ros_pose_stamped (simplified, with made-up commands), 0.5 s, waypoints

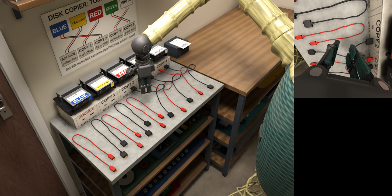R 706 -251 102, 2 -1 -100, 59 -81 2, 30. Camera 310 625 861, 31 -69 -65, -93 -35 -7
pose: {position: {x: 0.7063, y: -0.2512, z: 0.1017}, orientation: {x: 0.951, y: 0.308, z: 0.008, w: 0.010}}
gripper: {position: 0.0300}

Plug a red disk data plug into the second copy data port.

pose: {position: {x: 0.6594, y: -0.2171, z: 0.0938}, orientation: {x: 0.677, y: 0.736, z: 0.009, w: 0.004}}
